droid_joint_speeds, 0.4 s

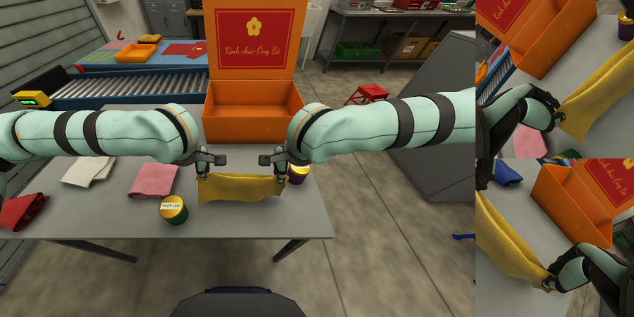R joints 110 64 -85 129 104 -93 120, 448 -108 118, -23 0 -97, 97 0 -23, 2, tips 12 25 106, 18 39 105, 4 40 105. L joints 95 58 -67 128 108 -111 127, 447 92 118, -24 -1 -97, -97 0 24, 3, tips 17 -36 102, 20 -52 105, 4 -50 105. Torso joints 149. Base. Head 0 36. Camera 213 0 473, 64 0 -77, 0 -100 0

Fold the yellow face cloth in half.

[0.06, 0.01, 0.01, -0.10, 0.56, 0.00, -0.21, 1.00, 0.000, 0.000, 0.000, 0.000, 0.000, 0.000, 0.000, 0.000, 0.000, 0.09, 0.03, -0.02, -0.09, 0.50, 0.04, -0.10, 1.00, 0.000, -0.006, -0.003, 0.001, 0.003, -0.002, -0.001, 0.003, 0.000, 0.000, 0.000, 0.000, 0.000, 0.00, 0.00]
